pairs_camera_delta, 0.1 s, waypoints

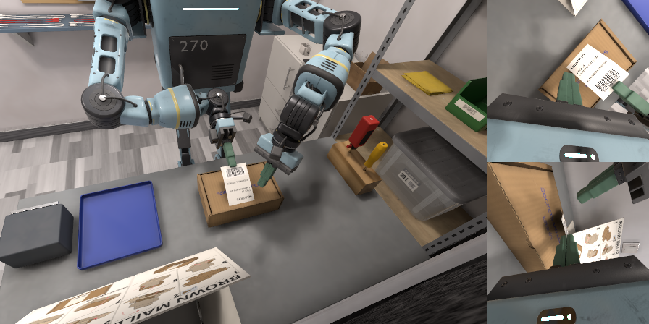R -33 4 709, 26 92 -28, 22 -34 -91, 0. L 53 53 659, -36 78 50, -75 -57 34, 0. Base. Camera 673, 12 -64 -76

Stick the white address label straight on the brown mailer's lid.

R: position x=-5 y=+8 z=+21 rotation rx=+0.0 ry=+0.0 rz=-0.1 grip=+1 | L: position x=-50 y=+29 z=+16 rotation rx=-0.1 ry=+0.0 rz=-0.1 grip=+1 | base forward=+0 left=+0 turn_left=+0.0
